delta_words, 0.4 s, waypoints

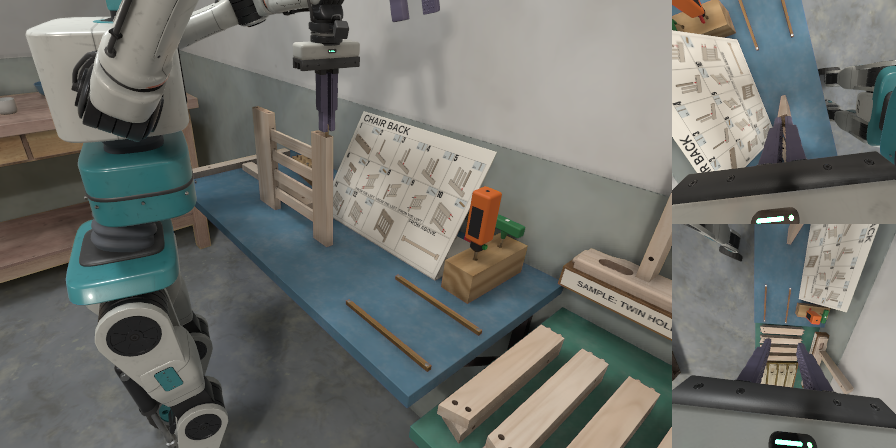R 109 23 651, 22 97 -6, 80 -14 58, 48. L -18 259 905, 0 100 0, -89 0 -46, 6. Base. Camera 563, 0 49 87, 100 -1 0

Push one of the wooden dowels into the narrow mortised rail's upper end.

R right 0 L down 10 away 1 tipaway 0 close 6 B500500500
